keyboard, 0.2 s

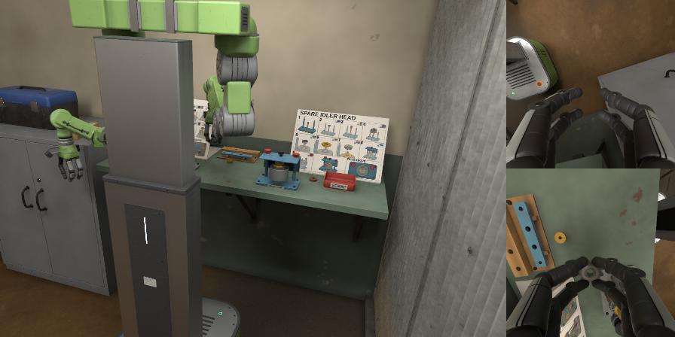R -158 498 1552, 1 100 0, -41 0 -91, 4, tips 19 -11 145, 18 10 145, -18 9 144, -18 -10 145. L -766 638 1407, 0 100 0, -80 0 59, 24, tips 19 20 146, 18 -20 147, -18 -20 147, -18 19 147. Base. Camera 626, 2 37 93, 100 -4 0

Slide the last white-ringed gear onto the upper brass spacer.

R> a41 r21 w4 e1 x4 L> x1
